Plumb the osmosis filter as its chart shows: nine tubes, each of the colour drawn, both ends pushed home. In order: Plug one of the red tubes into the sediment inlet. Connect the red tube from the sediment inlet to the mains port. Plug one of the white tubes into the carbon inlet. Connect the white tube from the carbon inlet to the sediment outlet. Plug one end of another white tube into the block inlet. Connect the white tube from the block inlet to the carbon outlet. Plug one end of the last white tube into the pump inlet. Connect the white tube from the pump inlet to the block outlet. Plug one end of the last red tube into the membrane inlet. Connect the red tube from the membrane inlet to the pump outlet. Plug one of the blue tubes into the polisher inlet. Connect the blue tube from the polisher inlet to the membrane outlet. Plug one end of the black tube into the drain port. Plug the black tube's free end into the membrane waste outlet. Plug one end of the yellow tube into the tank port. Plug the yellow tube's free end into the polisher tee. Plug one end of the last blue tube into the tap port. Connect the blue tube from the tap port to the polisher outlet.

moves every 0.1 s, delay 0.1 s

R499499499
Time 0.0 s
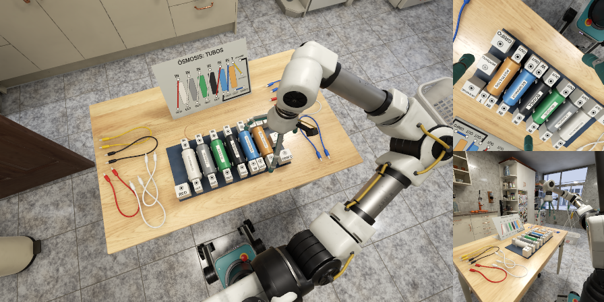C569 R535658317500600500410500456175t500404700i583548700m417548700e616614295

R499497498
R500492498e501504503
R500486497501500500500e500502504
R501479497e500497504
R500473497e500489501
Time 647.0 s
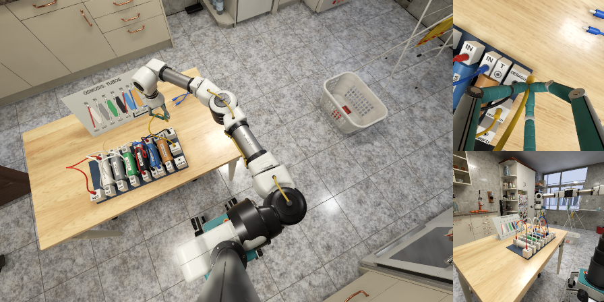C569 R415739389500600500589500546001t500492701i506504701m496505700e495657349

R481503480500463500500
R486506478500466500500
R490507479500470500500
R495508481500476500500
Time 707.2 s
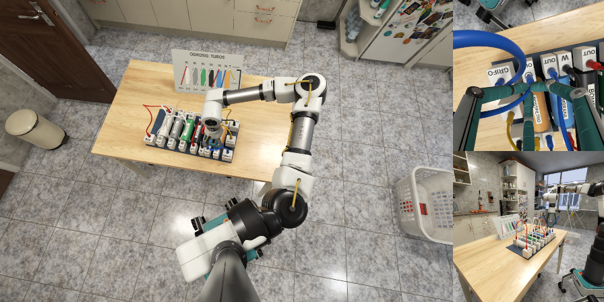C569 R484744352500600499442501582003t500493700i507505701m493504700e567641355

R499501499t500513495i485490493m515491494
R499502499t500512496i487492494m513492495
R500504499t500511496i488492495m511493495e500501500
R500505499t500510497i489493496m510494496e501500499
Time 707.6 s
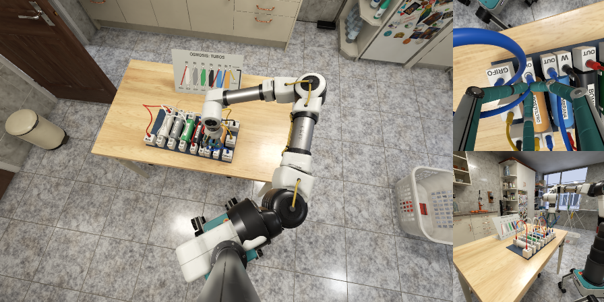C569 R484744352500600499442501582003t500493700i507505701m493504700e567642355

Rt500509497i490493496
R500504499501499500500i491494496m509494496
Rt500508497m509494497
hold
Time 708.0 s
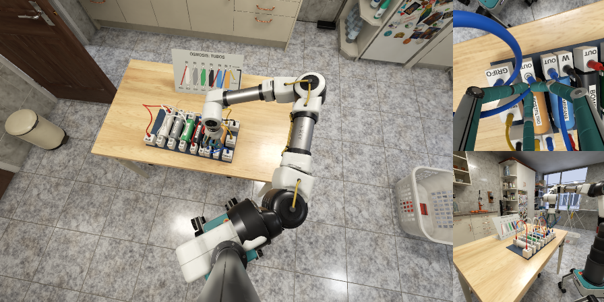C569 R484745352500600500442500582003t500493701i507505701m493505700e567641355

R500500498500500500500m508495497
Ri492494497
hold
hold
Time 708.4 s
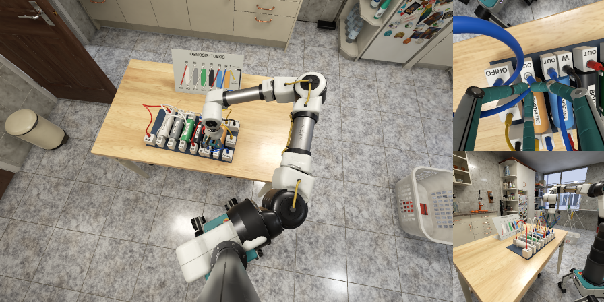C569 R484745352500600500442500581003t500493700i507505701m493505700e567640355

hold
hold
hold
hold
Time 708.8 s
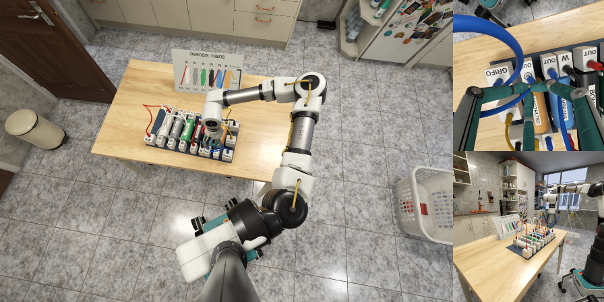C569 R484745352500600500442500582003t500493700i507506701m493505700e567641355

hold
hold
hold
hold
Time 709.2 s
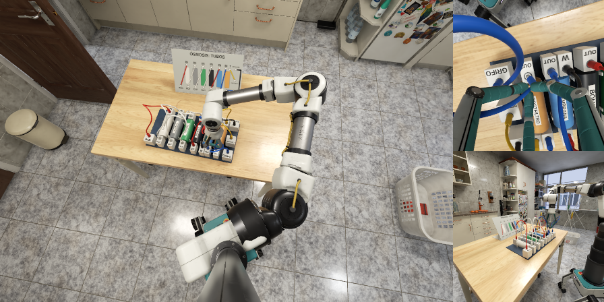C569 R484745352500600500442500582004t500493700i507506701m493505700e567641355

Rt500507498
hold
hold
hold
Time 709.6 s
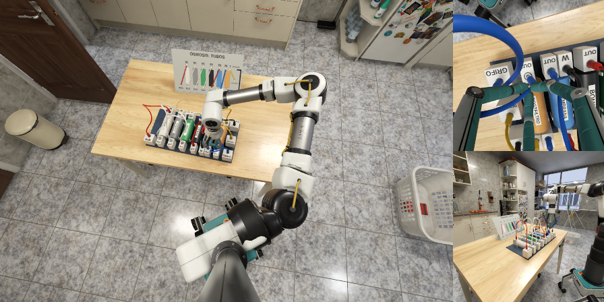C569 R484745352500600500442500582004t500493700i507506701m493505700e567641355

hold
hold
hold
hold
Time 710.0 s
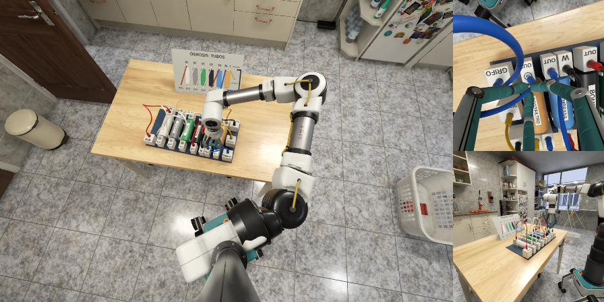C569 R484745352500600500442500582004t500493700i507506701m493505700e567641355

hold
hold
hold
hold
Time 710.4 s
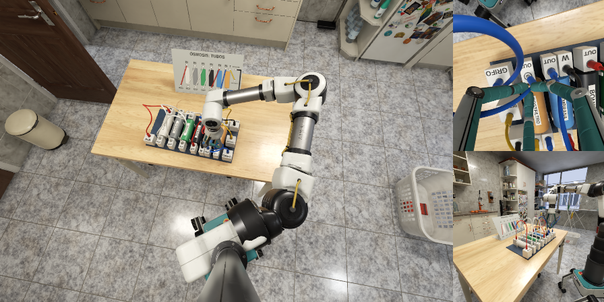C569 R484745352500600500442500582004t500493700i507506701m493505700e567641355

hold
hold
hold
hold
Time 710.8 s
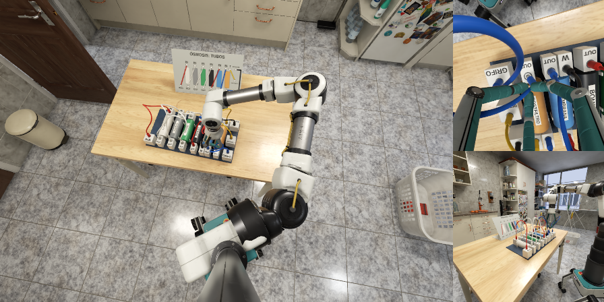C569 R484745352500600500442500582004t500493700i507506701m493505700e567641355

hold
hold
hold
hold
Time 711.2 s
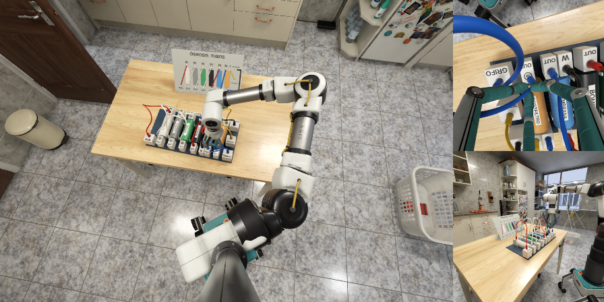C569 R484745352500600500442500582004t500493700i507506701m493505700e567641355

hold
hold
hold
hold
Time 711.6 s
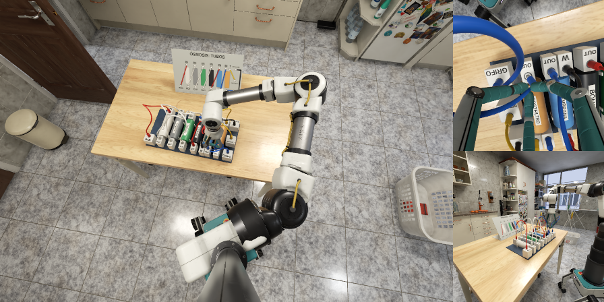C569 R484745352500600500442500582004t500493700i507506701m493505701e567641355

hold
hold
hold
hold
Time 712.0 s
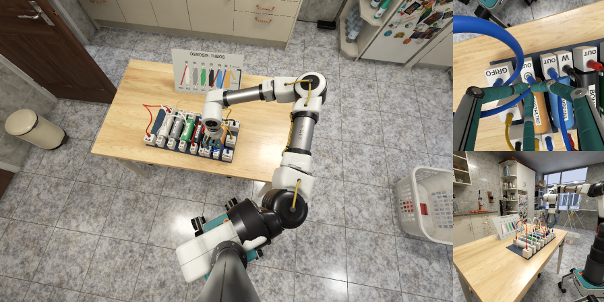C569 R484745352500600500442500582004t500493700i507506701m493505701e567641355

hold
hold
hold
hold
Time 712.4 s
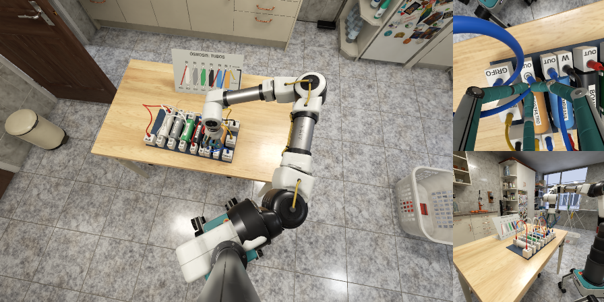C569 R484745352500600500442500582004t500493700i507506701m493505701e567641355

hold
hold
hold
hold
